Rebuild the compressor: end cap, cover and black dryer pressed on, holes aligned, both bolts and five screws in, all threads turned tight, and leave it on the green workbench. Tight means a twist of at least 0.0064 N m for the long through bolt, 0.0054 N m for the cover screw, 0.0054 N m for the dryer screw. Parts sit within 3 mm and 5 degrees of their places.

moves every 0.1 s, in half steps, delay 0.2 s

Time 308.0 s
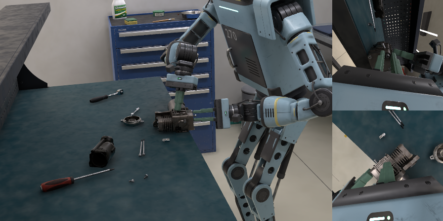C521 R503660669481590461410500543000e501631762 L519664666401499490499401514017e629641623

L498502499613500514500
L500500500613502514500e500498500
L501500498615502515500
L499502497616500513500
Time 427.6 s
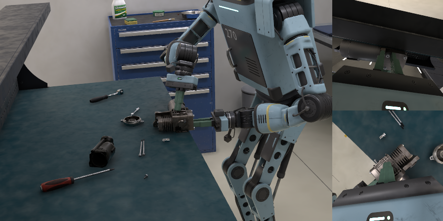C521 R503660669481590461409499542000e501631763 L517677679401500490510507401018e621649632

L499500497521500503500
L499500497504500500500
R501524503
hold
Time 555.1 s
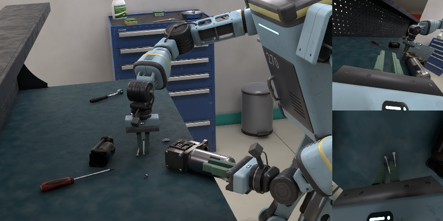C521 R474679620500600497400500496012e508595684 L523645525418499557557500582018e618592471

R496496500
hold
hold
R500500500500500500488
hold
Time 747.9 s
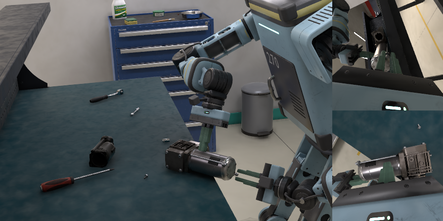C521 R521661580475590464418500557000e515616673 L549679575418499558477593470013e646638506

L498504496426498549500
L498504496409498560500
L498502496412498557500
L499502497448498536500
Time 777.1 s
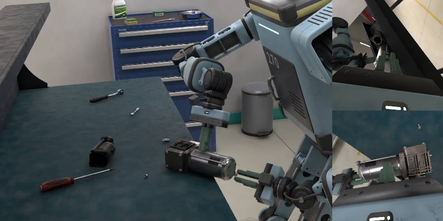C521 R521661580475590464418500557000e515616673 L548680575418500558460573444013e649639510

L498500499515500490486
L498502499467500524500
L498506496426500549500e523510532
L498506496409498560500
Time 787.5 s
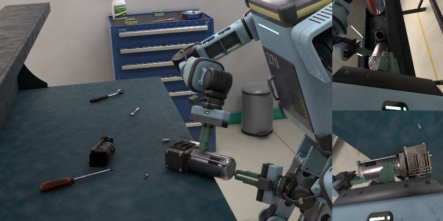C521 R521661580475590464418500557000e515616673 L548680576419499558472588462006e646638506

L498504496413498560500
L498502496444500539500
R500522500 L498502499485500510510
L500500500535500477507
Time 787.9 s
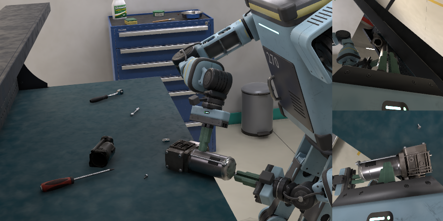C521 R521661580475590464418500557000e515615673 L548680575419499558446540426006e650640513

L501498503575500449500
L499496502591502438500
L500498500586502442500
L498500499555500463500
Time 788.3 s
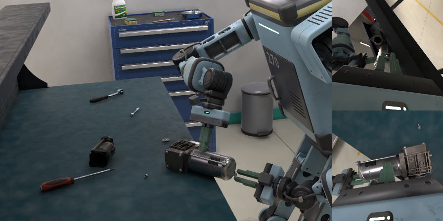C521 R521661580475590464418500557000e515616673 L548680576419499558465580452013e647639508

L498500499515500490486
L498502499465500523500
L499506497425500551500
L498506496410498561500
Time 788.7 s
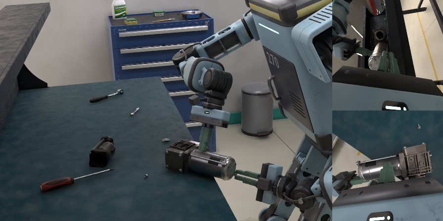C521 R521661580475590464418500557000e515616673 L548679576419499558472588463006e646638507

L498504496414498558500
L499504497446498535500
L501502498481500512500
L501502498497500501500
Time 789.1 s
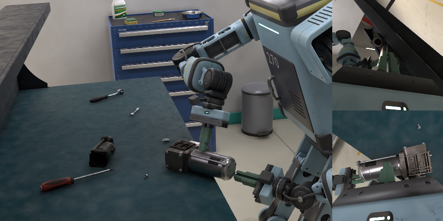C521 R521661580475590464418500557000e515616673 L548680575419499558446538425006e650640513

hold
L500502500509500493510
L502500501540500472507
L501498503573500448500
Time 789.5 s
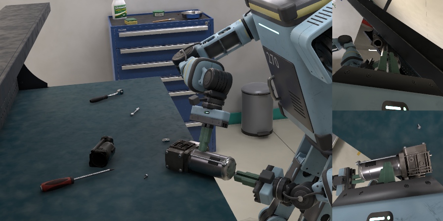C521 R521661580475590464418500557000e515616673 L548680575419499558446539425013e650640513

L499496502590502439500
L498496499586502442500
L498500499555500463500
L498500499515500490486
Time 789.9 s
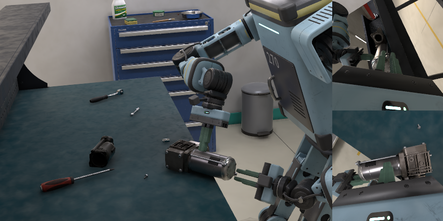C521 R521661580475590464418500557000e515616673 L548679576419500558475591465013e646638506

L498502499465500523500
L498504496424500550500
L498504496408500561500
L498504496414498558500
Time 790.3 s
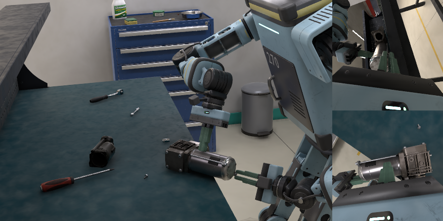C521 R521661580475590464418500557000e515616673 L548680576419500558463578449006e647639508

L499502497445498537500
L500502500485500510510
L502500501535500477507
L501498503576500450500e486494477
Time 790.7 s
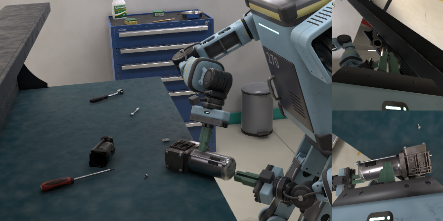C521 R521661580475590464418500557000e515616673 L548680575419500558446538425009e650640513

L499496502592502439500
L498498499589502441500
L498500499555500463500
L500500500513500489486
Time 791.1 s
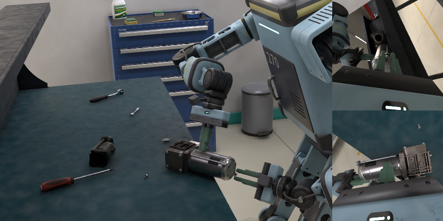C521 R521661580475590464418500557000e515615673 L548679576419500558470586459013e647639508

L500502500465500523500
L499504497426500549500
L498504496410500561500
L498504496411500559500
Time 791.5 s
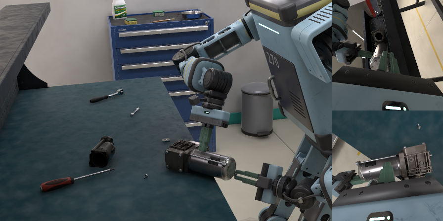C521 R521661580475590464418500557000e515615673 L548680576419500558464578449006e647639508

L499504497442498538500
L500502500485500510510
L502500501536500475507
L500498500576500450500
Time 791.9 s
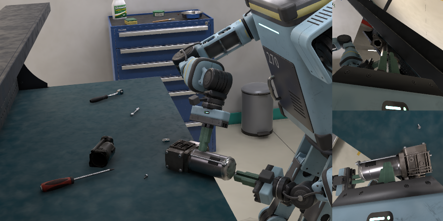C521 R521661580475590464418500557000e515615673 L547680575418500558446537424007e650640513

L499498502591500440500
L498498499586502442500e480492472
L500498500555502463500
L500500500515500490486
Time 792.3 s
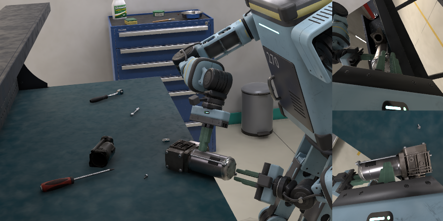C521 R521661580475590464418500557000e515615673 L548680576418499558470586459013e647639508

L498502499465500523500
L498504496426500549500
L498504496410498561500
L498504496414498558500
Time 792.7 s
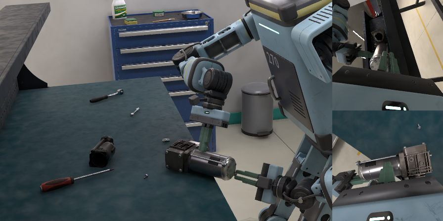C521 R521661580475590464418500557000e515615673 L548680576419500558463578449006e647639509

L498502496445500537500
L498500499485500510510
L500500500535500477507
L502498501575500449500
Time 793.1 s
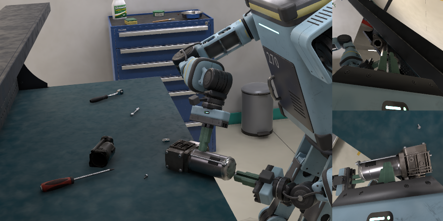C521 R521661580475590464418500557000e515615673 L547680575419500558446538425016e650640513

L499498502591500438500
L499498502588502443500
L500498500557502464500
L499500497513500489486
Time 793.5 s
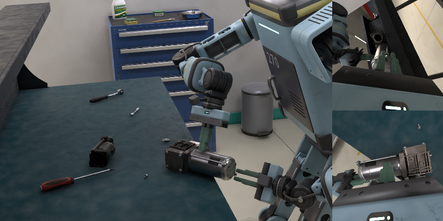C521 R521661580475590464418500557000e515615673 L548679576419499558475590465013e646638507

L498502499465500523500
L497504498426500549500
L498504496410498561500
L498504496414498558500
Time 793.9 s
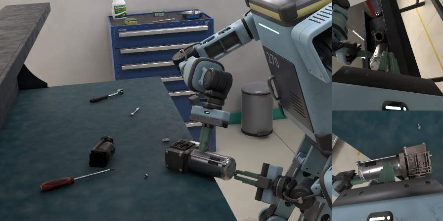C521 R521661580475590464418500557000e515615673 L548680576419500558463578449006e647639508

L499502497446500535500
L498502499481500512500
hold
hold
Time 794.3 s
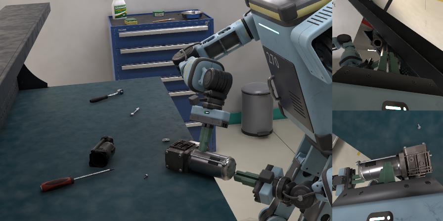C521 R521661580475590464418500557000e515615673 L547680575419500558446537425006e650640513

L502500501539500474510
L502500504577500448507
L502498504591502440500
L500496500585502444500
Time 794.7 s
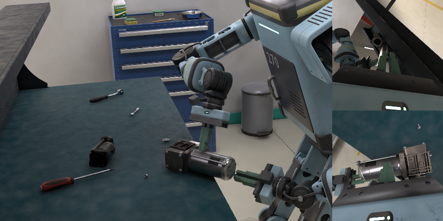C521 R521661580475590464418500557000e515615673 L548680576418500558453558434014e649640512

L498498499554502465500
L498500499515500490486
L498504499465500523500
L498504496426498549500
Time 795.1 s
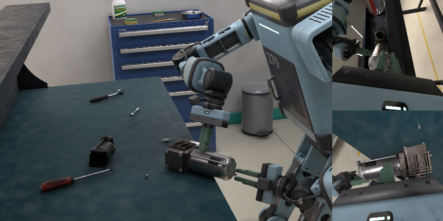C521 R521661580475590464418500557000e515615673 L548679576419499558479594472007e645638506

L498504496409498560500
L498504496412498557500
L499502497445500537500
L500500500487500511510
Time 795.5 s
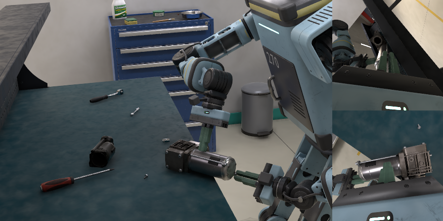C521 R521661580475590464418500557000e515615673 L548680575419500558448546428007e649640512

L502500501535500477507
L502498501575500449500e487494478
L499496502590502439500
L497498501588502443500
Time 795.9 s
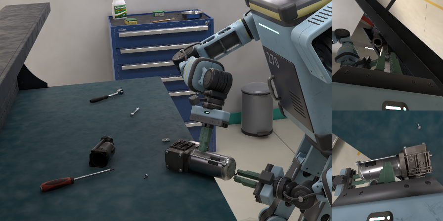C521 R521661580475590464418500557000e515615673 L548680576418500558452557433014e649640512

L498500499557500464500
L500500500515500490486
L498502499465500523500
L499504497425500548500
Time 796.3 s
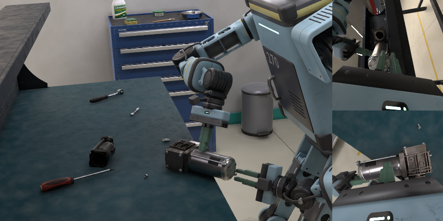C521 R521661580475590464418500557000e515616673 L548679576418499558479594472008e645638506

L498504496409498560500
L498504496413498560500
L499502497445500537500
L500500500485500510510
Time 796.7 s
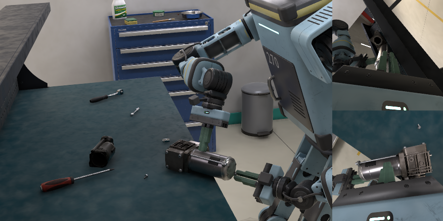C521 R521661580475590464418500557000e515616673 L547680575419499558448546428007e649640512

L502500501535500477506
L502498501575500449500
L500498500591502438500
L497498501588502443500
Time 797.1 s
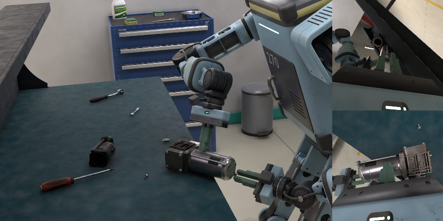C521 R521661580475590464418500557000e515616673 L548680576418499558456565439013e649639510

L498498499555500463500
L498500499513500489487
L500502500465500523500
L498504499426500549500
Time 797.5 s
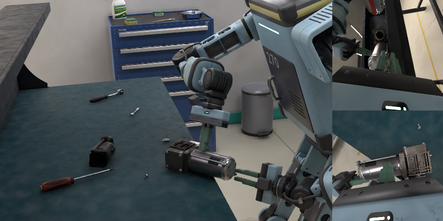C521 R521661580475590464418500557000e515616673 L548679576418500558480594472008e645638506

L498504496410500561500
L498504496413498560500
L498502499445498537500e519508530
L500502500485500510510
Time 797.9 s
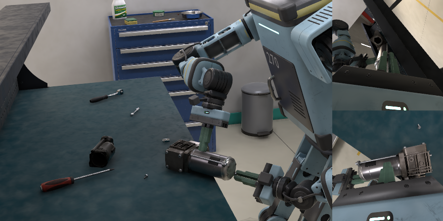C521 R521661580475590464418500557000e515616673 L548680575419499558451554432006e648639510

L501500503535500477507
L501498503575502449500
L500496500591502438500
L498498499587502440500
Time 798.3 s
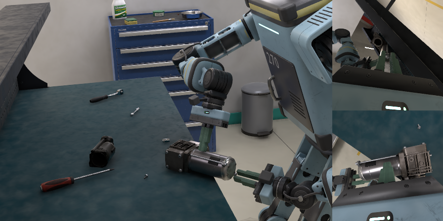C521 R521661580475590464418500557000e515616673 L548680576419499558456565439013e648640511

L498500499555500463500
L498500499515500490486
L500502500467500524500
L499504497425500551500
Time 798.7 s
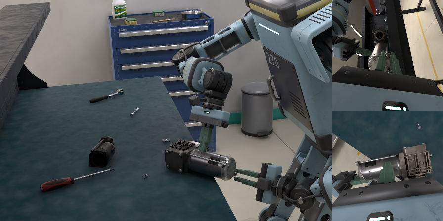C521 R521661580475590464418500557000e515616673 L548679576419500558479594472007e645638506

L498504496409498560500
L498504496412498557500
L499502497446498535500
L500502500481500512500
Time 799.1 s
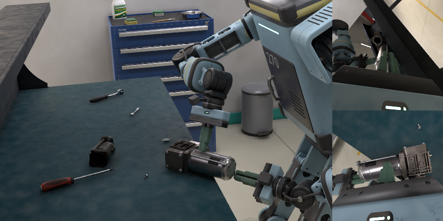C521 R521661580475590464418500557000e515616673 L547680576419500558451554432006e648640510

hold
hold
L502500501541502474510
L503498502580502448507
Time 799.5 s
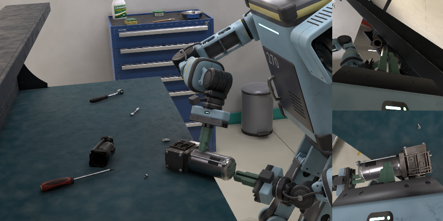C521 R521661580475590464418500557000e515616673 L547680575418500558446536424006e650640513

L503498502592502439500
L500498500586502442500
L498498499555502463500
L498500499515500490486
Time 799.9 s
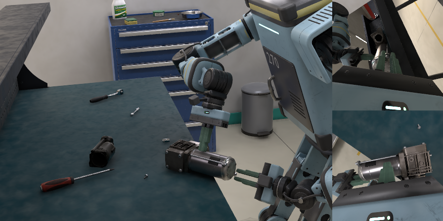C521 R521661580475590464418500557000e515616673 L548680576419499558470586459013e647639508

L498502499465500523500
L498504499425500551500
L497504498410498561500e528512540
L498504496414498558500
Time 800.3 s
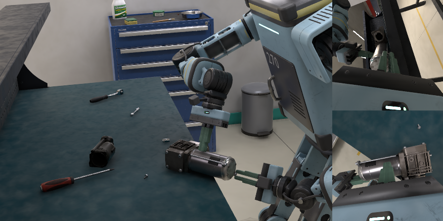C521 R521661580475590464418500557000e515616673 L548680576419499558467584456007e646638507

L498502499445500537500
L500502500485500510510
L501500503535500477507
L501498503575502449500
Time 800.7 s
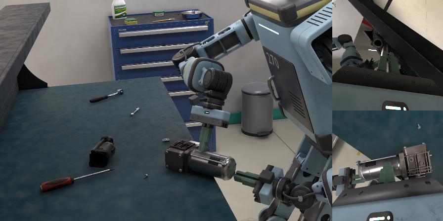C521 R521661580475590464418500557000e515616673 L548680575419499558446538425012e650640513

L498496499590502439500
L498498499586502442500
L500500500555502463500
L498500499515500490486
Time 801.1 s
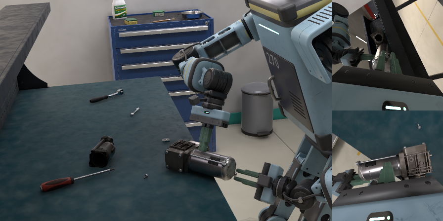C521 R521661580475590464418500557000e515616673 L548680576419499558469586458013e647639508

L498500499467498524500
R500520500 L497504498426498549500
L498504496410498561500
L498504496414498558500
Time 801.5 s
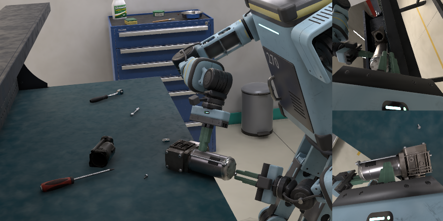C521 R521661580475590464418500557000e515616673 L548680576419499558463577449007e647639509

L499502497445500537500
L498500499485500510510
L500498500535500477507
L501498503575502449500
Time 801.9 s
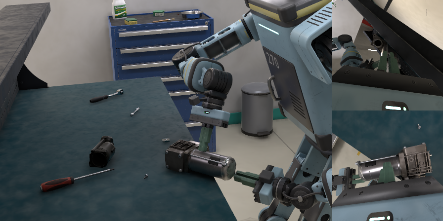C521 R521661580475590464418500557000e515616673 L547680575419499558446538425015e650640513

L501498503590502439500
L500498500586502442500
L498500499555502463500
L498500499515500490486
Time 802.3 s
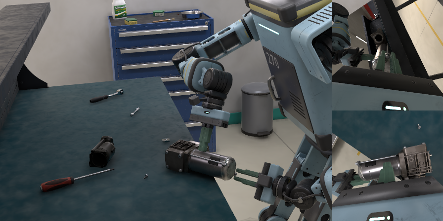C521 R521661580475590464418500557000e515616673 L548679576419499558469586458014e647639508

L498502499465498523500
L499504497426498549500
L498504496410498561500e526510539
L498504496413498560500
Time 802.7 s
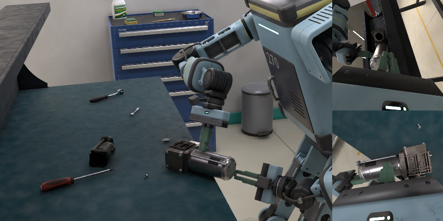C521 R521661580475590464418500557000e515616673 L548680576419499558463577449006e647639508

L499502497445500537500
R500522500 L500500500485500510510
L502500501535500477507
L502498501575502449500
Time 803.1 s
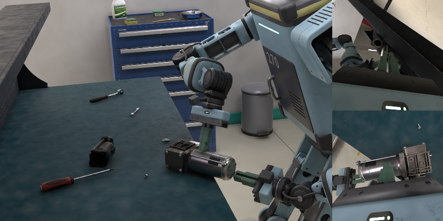C521 R521661580475590464418500557000e515616673 L547680575419499558446537425012e650640513

L500498500591502438500
L497498501587502440500
L499498502555502463500
L498500499515500490486
